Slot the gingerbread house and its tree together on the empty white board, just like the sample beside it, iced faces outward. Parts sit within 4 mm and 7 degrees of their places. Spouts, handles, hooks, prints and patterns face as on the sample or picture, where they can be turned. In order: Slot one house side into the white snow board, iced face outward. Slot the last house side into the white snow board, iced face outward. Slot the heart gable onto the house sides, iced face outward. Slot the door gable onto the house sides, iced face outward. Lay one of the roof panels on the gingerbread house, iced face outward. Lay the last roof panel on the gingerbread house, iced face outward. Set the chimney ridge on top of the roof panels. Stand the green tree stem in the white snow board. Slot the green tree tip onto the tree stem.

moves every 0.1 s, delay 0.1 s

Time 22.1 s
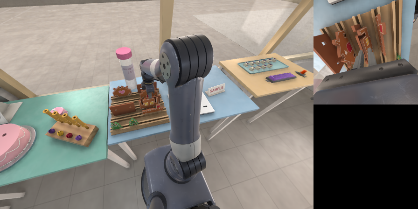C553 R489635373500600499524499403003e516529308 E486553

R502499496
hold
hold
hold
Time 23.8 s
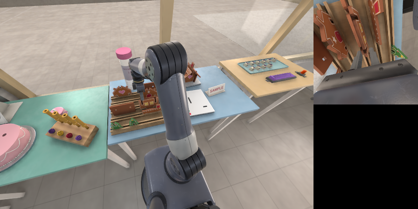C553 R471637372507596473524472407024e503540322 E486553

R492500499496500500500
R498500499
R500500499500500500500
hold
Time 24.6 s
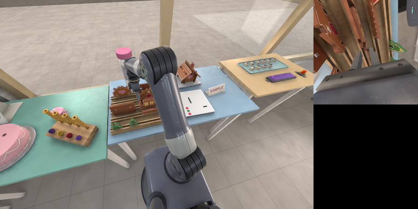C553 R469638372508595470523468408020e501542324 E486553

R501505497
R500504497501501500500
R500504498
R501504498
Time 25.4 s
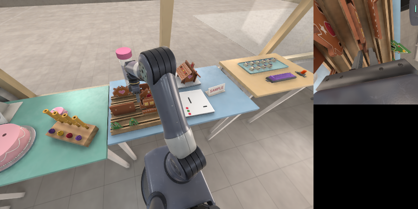C553 R469642370508595470522469408020e501543325 E486553

R502505497
R501504498
R501504498
R501504498
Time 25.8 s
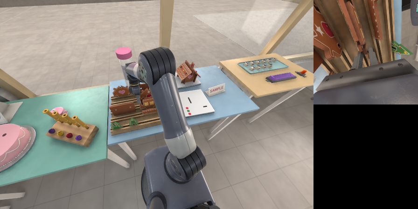C553 R469644369508595470522469408020e500543325 E486553

R502505498
R502505498
R501504498
R501504497
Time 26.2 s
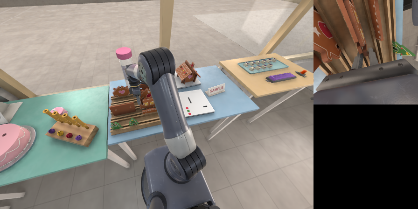C553 R469646369508595470522469408020e500543325 E486553

hold
hold
hold
R501499500500500501487
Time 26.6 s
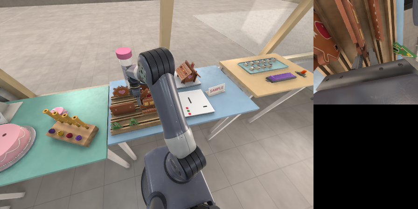C553 R469647368508595470522469408020e500543325 E486553

hold
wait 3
R501499499500500500497
hold
hold
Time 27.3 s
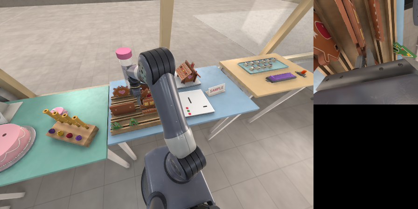C553 R469647368508595470523469408008e500543325 E486553

R501499499502500500500
R501499498503500501500
R502498496506500502500
R502498494509500502500
R502498493512500502500
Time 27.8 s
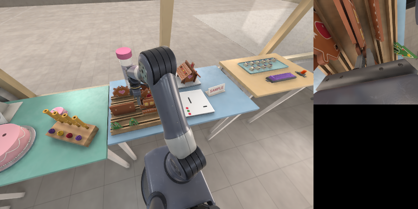C553 R469647367505598478523478405008e502539321 E486553

R502498493513500503500
R502498493512500503500
R503499494511500503500
R502500496508500502500
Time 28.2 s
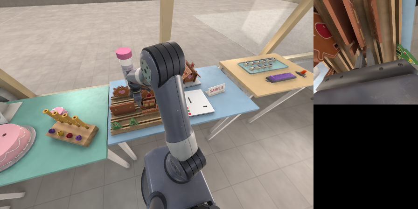C553 R470647364501600496524496403008e505533312 E486553

R501500497
R501500499501500500500
R501500500501500500510
hold
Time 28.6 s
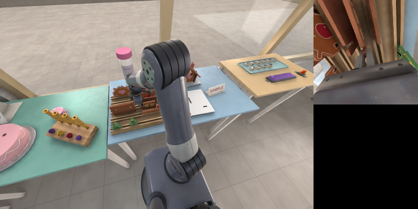C553 R470647364500600500524500403008e506532311 E486553

hold
R501499499
hold
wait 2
R505499501
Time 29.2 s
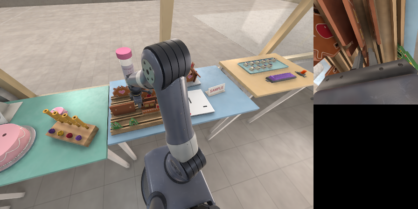C553 R470647364501600500524500403018e506532310 E486553

R511499502
R520499504
R527498506
R530498507
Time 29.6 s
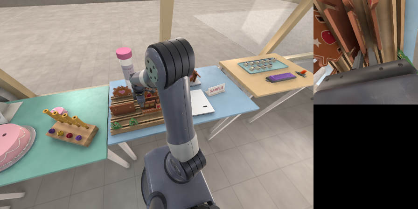C553 R479646366500600500524500403018e509531311 E486553

R529498507499500500500
R522499505
R514499502
R507499500
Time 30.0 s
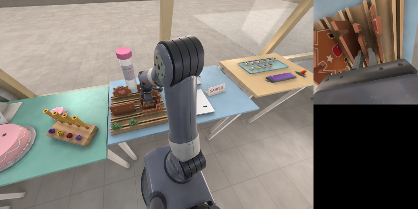C553 R487646368500600499524499403018e513531311 E486553

R502499500
hold
R500500500500500500489
hold
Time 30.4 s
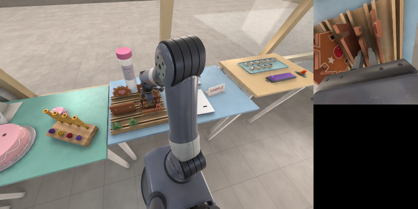C553 R487646368500600499524499403011e513531311 E486553

hold
hold
hold
R501499499500500500497
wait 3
R501493500
R501485500
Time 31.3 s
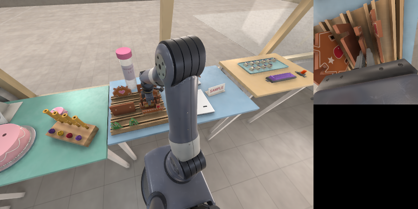C553 R487645368501600499524499403008e514530310 E486553

R502473500
R504462500500498500500
R512456501500494500500
R520457504500489501500
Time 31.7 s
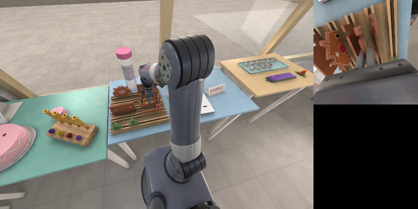C553 R489633368501600499526499404008e518526303 E486553

R529466506500485500500
R534477507500482500500
R536488508500481500500
R536496509501481500500
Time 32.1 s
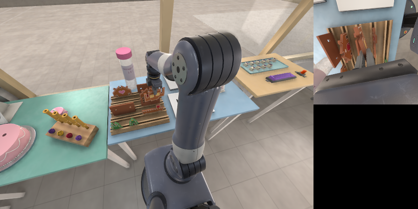C553 R501620371500600499548500412008e524524298 E486553

R535500508500480500500
R535500507500480500500
R536500508500480499500
R536499508501480499500
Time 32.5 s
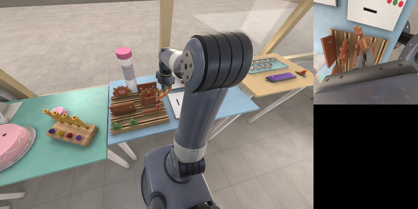C553 R516620375499600500571500430008e527524299 E486553

R535500508500481500500
R535500508500481500500
R536500508500480500500
R536499508501480500500
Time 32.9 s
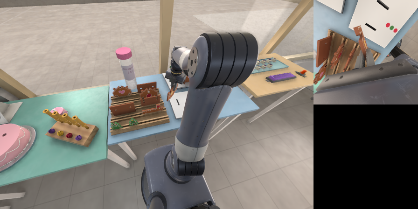C553 R531620379499600500589500454008e531525302 E486553

R536499508501480500500
R535499508500480499500
R535502508500481499500
R535505508500481500500
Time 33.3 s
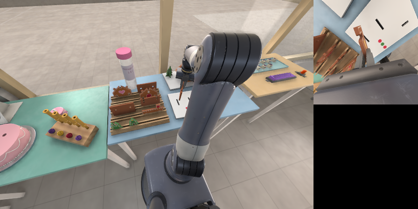C553 R548620383499600500599500485008e536527306 E486553

R536513508500480500500
R534522508500481500500
R529530507500484499500
R524534505501487499500
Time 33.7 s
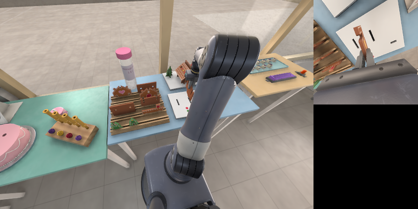C553 R563629386499600499599501512008e542531314 E486553

R514529502501492500500
R506521500
R501511500500499499500
R500503500
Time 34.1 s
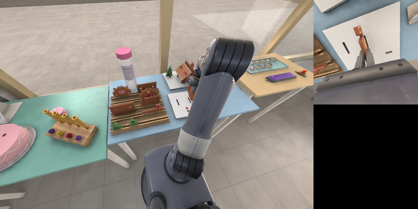C553 R567639387499600499598501520008e545534319 E486553

R500500499500500500500
R500499499
hold
hold
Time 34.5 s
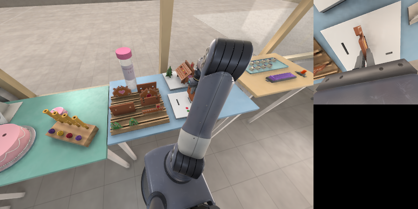C553 R566639387499600499598501520008e545534319 E486553

hold
hold
hold
R499499499
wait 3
R500501500
R500503500
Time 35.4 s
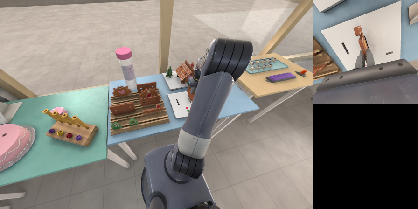C553 R566639387499600499598501520008e545534319 E486553

R500505499
R501505499500500499500
R501505499
R500505499
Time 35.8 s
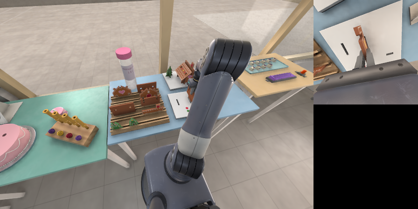C553 R566641387500600499598500520008e545535320 E486553

R500505499
R500505500
R500504500
R500504500
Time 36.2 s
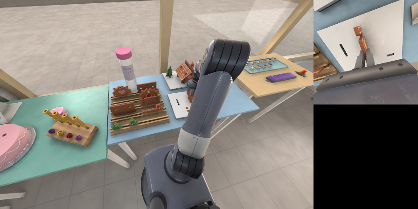C553 R566644387500600499598500520008e545536321 E486553

R500505499
R500505499
R500505499
R500505499
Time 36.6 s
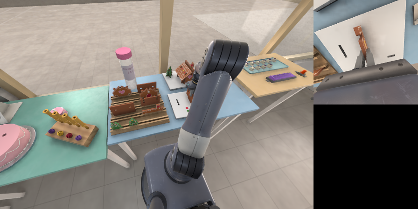C553 R566646387500600499598500520008e546536322 E486553

R500504499501500500520
hold
R500501500500500500500
hold
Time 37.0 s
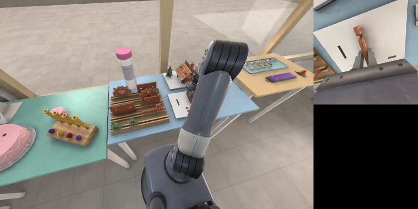C553 R566647387500600500598500520027e546537323 E486553

hold
hold
hold
hold
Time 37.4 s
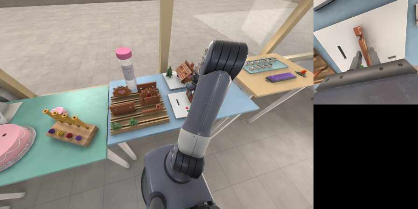C553 R566647387500600500598500520028e546537323 E486553

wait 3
R500493499500500500510
R500485499
R499473499
R497465499500501500500
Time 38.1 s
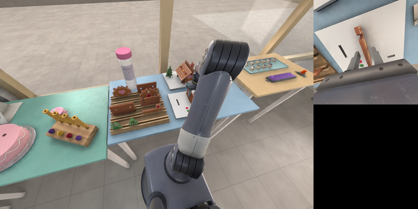C553 R566641387500600500598500520038e545535320 E486553

R489467499500506499500
R481476498500511499500
R473487497500515499500
R468495496500518499500
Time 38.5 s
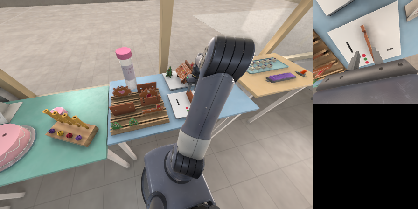C553 R559631386502600500600498505038e540531314 E486553

R465499495500519499500
R465500496500519499500
R465500496499519499500
R465500496499520499500
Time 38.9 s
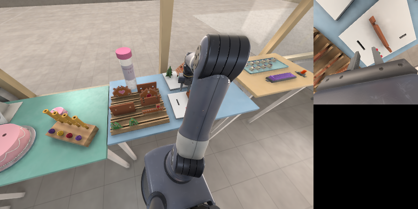C553 R546630385504600499598496481038e534529312 E486553

R465500495500520499500
R465500495500519499500
R466499496499519499500
R465499496499520499500
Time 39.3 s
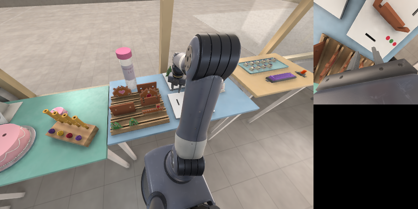C553 R528630383506600497586493450038e528529312 E486553

R465500496499520499500
R465500495499520499500
R465500495499519499500
R465499496499519500500
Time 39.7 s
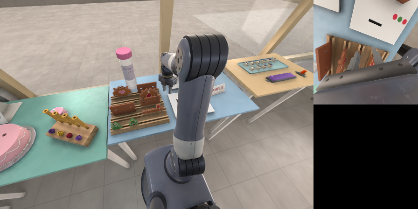C553 R513631381507600494568491427038e523530313 E486553

R465499496498520500500
R465499496498520500500
R465500495499519500500
R466500495499519500500
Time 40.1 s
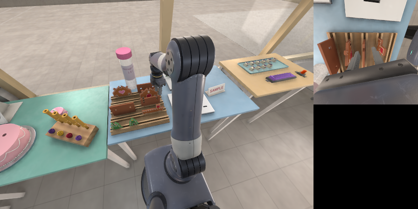C553 R500630380505599490547489412038e517531314 E486553

R470500496498517500500
R477502497498513500500
R487506498500508500500
R494510499
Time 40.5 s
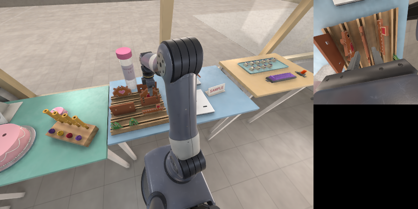C553 R487632379503599487525487404038e513533316 E486553

R499508500500501500500
R501504499
hold
R501499499
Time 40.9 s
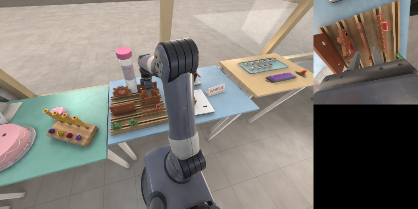C553 R487634379503599487524487404038e513534317 E486553

hold
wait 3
R502499500
hold
hold
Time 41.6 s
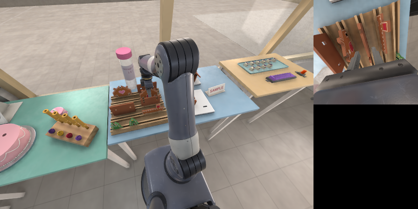C553 R487634379503599487524487404038e513534318 E486553

hold
R503503498500500500484
R505506498
R505512498
R503518497
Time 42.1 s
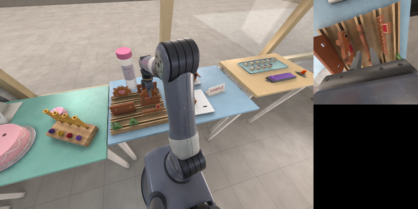C553 R488637378503599487525487404022e513534318 E486553

R502521496
R502520497
R501514498
R501508498
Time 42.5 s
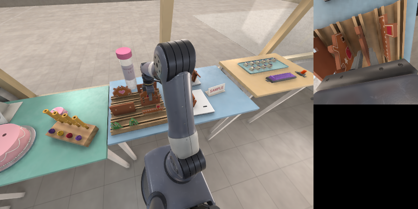C553 R489646377503599487525487404022e512536321 E486553

hold
hold
R501499500500500500485
hold
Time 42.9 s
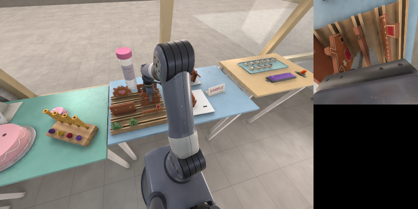C553 R489646377504599487525487404012e512537321 E486553

hold
hold
hold
R500500499501500500497
hold
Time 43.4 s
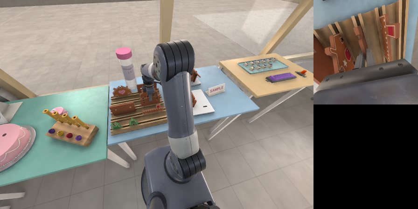C553 R489646377504599488525487404007e512536321 E486553

hold
hold
R501493500
R501485500
R502473499
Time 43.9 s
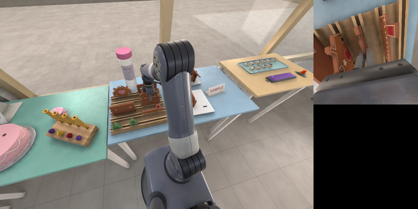C553 R489644377504599488525487404007e512535320 E486553

R503462499500498500500
R508456500500494500500
R514457500500489501500
R520464501501485501500
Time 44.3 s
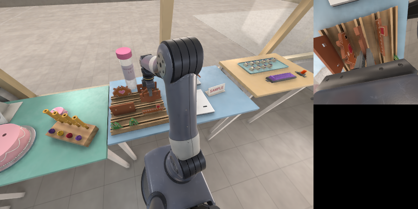C553 R492626377504599488533488406007e516531312 E486553

R524476502502482501500
R525488502502481500500
R525496502501481500500
R524499502501481501500
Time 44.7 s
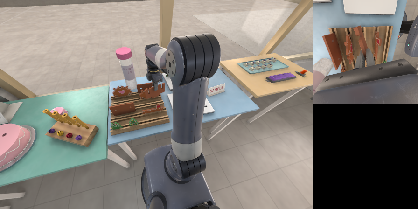C553 R502620378506600492558490419007e520528308 E486553

R525500502501481501500
R525500501501480501500
R524500502501480501500
R524499502501481501500
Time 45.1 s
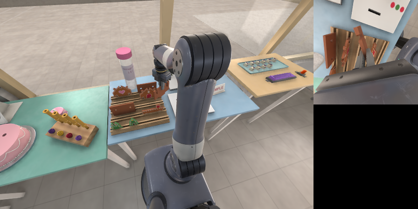C553 R513620379506600495579492439007e524527306 E486553

R524499502501481501500
R524500502501481501500
R524500502501480501500
R524499502501480502500
